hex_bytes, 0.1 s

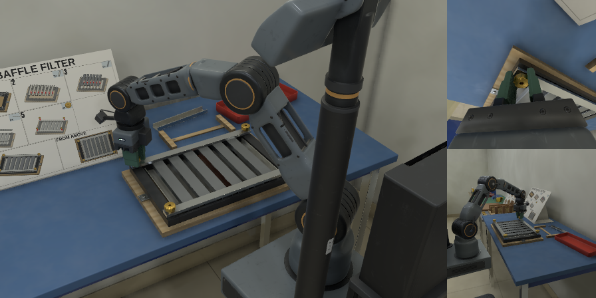R -225 717 1023, 1 100 0, 33 0 94, 23. Base. Camera 766, 1 56 83, 100 -1 0

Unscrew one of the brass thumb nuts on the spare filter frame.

8037FD7FE7FE7FF55CFFF800800800
